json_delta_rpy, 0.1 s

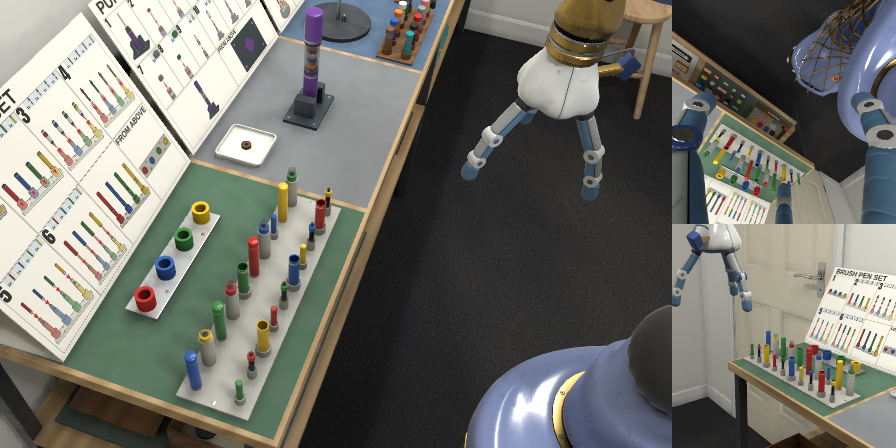R 215 -242 292, 0 0 -100, 0 100 0, 142, tips 0 -82 147, 71 41 147, -71 41 147. Base. Camera 394 364 801, 5 -66 -75, -98 -16 7

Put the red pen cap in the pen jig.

{"base": {"forward": 17.9, "left": -1.7, "turn_left": -2.0}}
